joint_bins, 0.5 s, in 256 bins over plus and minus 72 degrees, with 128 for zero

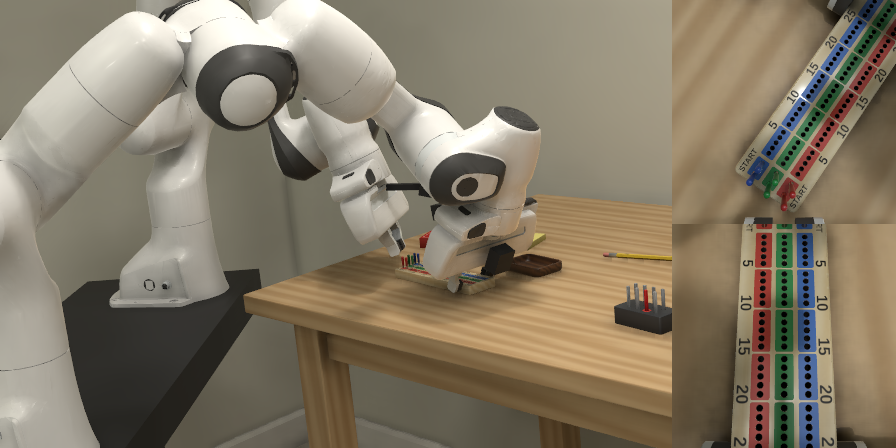R joints 5 52 34 89 -1 51 -105, 601 58 18, -31 31 -90, 71 70 0, 55. L joints 16 11 1 148 -67 3 74, 478 157 53, 34 -6 -94, -18 -98 0, 12. Camera 678 -1610 501, -16 96 -22, 98 14 -11

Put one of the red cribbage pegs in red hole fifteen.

128 128 128 129 128 127 128 142 131 131 124 125 119 127 136 38
